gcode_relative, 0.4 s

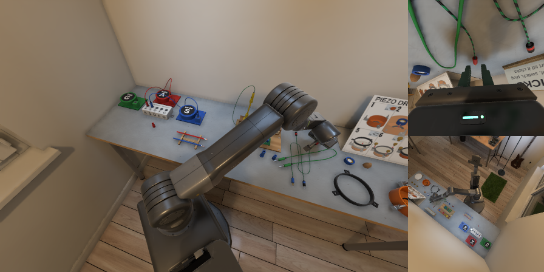R -4 -829 34, 6 -64 -76, 100 9 0, 24. Base. Head -30 52. Camera -106 -41 689, 54 -30 -79, -50 -87 0

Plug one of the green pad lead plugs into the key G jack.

G91 G1 X-0.4 Y-0.6 Z-14.4
